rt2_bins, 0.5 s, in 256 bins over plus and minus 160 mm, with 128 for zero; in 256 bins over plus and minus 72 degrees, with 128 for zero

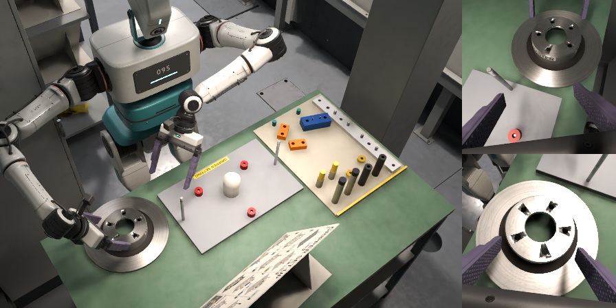R 443 -369 77, -13 48 -87, 97 26 0, 124. L 397 -134 136, 26 -49 -83, -88 -48 0, 115. Base. Camera 1218 -507 1414, -49 37 -79, 56 83 3

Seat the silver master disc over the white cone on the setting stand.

0 128 128 128 128 128 128 7 138 45 108 116 121 111 9 128 128 128
